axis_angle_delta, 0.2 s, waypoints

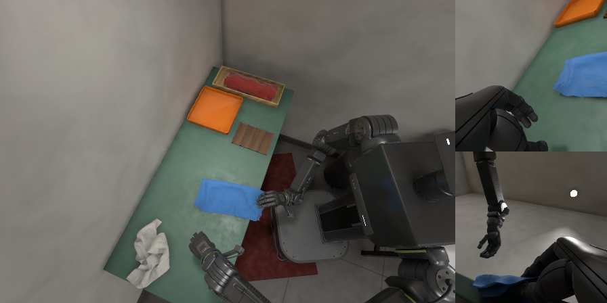R 392 -47 815, 98 18 -3, 3 1 100, 0, tips 13 31 105, 18 42 105, 3 41 106, -11 38 102, -23 40 92. L 610 86 942, -1 0 -100, -65 76 0, 27, tips 13 -20 104, 18 -59 105, 4 -59 105, -11 -59 102, -24 -60 92. Base. Camera 533 107 1783, -2 -39 -92, -100 6 -1

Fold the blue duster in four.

right position: 0.0 0.0 -0.1; thumb: 0.2 2.4 -1.0; index: -0.1 -1.4 -0.6; middle: 0.1 -0.8 -0.4; ring: 0.0 0.0 0.0; little: 0.0 0.1 0.0
left position: 0.0 0.0 0.0; rotation: 0.13 0.30 -0.94 0.1; thumb: 0.0 0.0 0.0; index: 0.0 0.0 0.0; middle: 0.0 -0.1 0.0; ring: 0.0 0.0 0.0; little: 0.0 0.0 0.0
base: 0.0 0.0 0.0
